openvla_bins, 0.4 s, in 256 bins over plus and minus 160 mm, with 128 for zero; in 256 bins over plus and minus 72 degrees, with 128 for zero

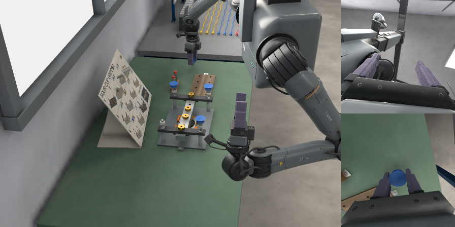R 119 -288 2441, 4 82 57, 44 -52 73, 39. L 206 -36 1305, 4 -96 -28, -14 27 -95, 94. Base. Camera 1191, -4 -83 -56

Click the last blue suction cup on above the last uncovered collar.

90 126 59 128 128 128 1 128 128 128 128 128 128 255 128 128 128
